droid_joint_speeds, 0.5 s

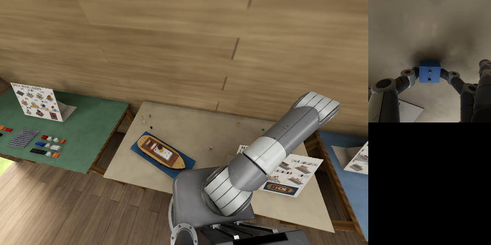R joints 59 64 -7 77 -2 44 -1, 350 -588 36, 1 -4 -100, 18 -98 4, 38, tips 0 -32 176, 30 111 168, 0 29 177, -30 111 168. Torso joints 887. Base. Camera 12 148 926, 57 -7 -82, -12 -99 0

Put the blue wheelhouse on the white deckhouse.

[0.02, -0.12, 0.04, 0.05, -0.09, 0.07, 0.02, 0.85, 0.000, 0.000, 0.000, 0.000, -0.013, 0.006, 0.000, 0.000, 0.000, 0.000, -0.022, 0.014, 0.002, 0.000, 0.000, 0.000]
